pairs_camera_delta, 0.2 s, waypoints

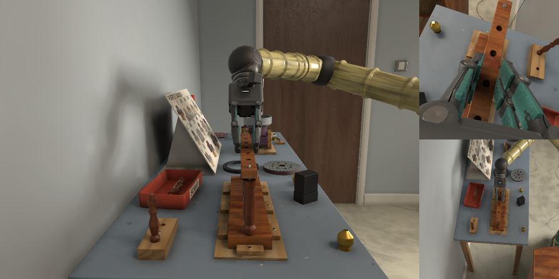R 83 4 684, -4 88 -47, -100 1 9, 27. Camera 321, -3 -98 -21

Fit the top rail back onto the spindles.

position x=+0 y=+5 z=+2 rotation rx=+0.0 ry=-0.2 rz=+0.0 grip=-17
